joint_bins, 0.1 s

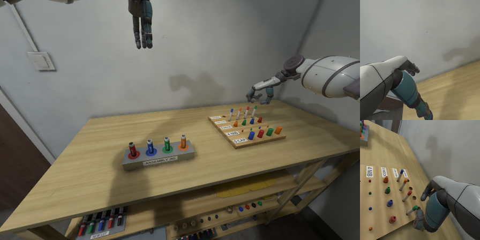R joints -35 101 77 59 121 -76 -57, 699 -773 958, -1 0 -100, 81 58 -1, 17, tips 24 32 133, 26 84 135, 9 54 93. L joints 148 6 -71 69 70 -100 58, 819 -144 1276, 0 0 -100, -100 0 0, 119, tips 22 14 152, 30 -130 154, 6 -130 154. Torso joints 289. Base. Camera 257 -37 1261, 78 -35 -52, -41 -91 0

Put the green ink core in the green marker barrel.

127 127 127 130 128 130 128 25 128 128 128 128 127 128 128 128 128 128 128 128 128 128 128 128 255 128 128 128 128 128 128 128 128 128 128 128 128 128
